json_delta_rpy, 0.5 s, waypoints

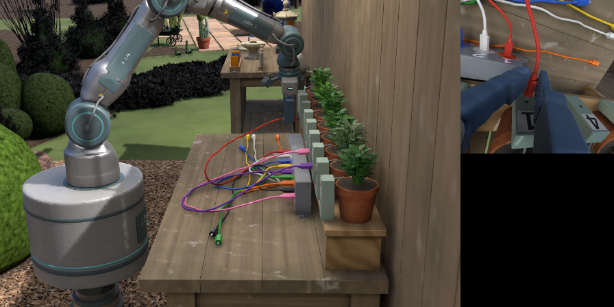R 615 183 139, 2 22 -97, 7 97 22, 12. Base. Camera 425 -1588 610, 0 95 -31, 100 -1 -3

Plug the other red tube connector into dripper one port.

{"arm": {"position": {"x": 16.9, "y": -0.8, "z": 0.6}, "rotation": {"roll": 0.0, "pitch": -0.1, "yaw": 0.0}, "grip": 0.01}, "base": {"forward": -0.1, "left": 0.0, "turn_left": 0.0}}
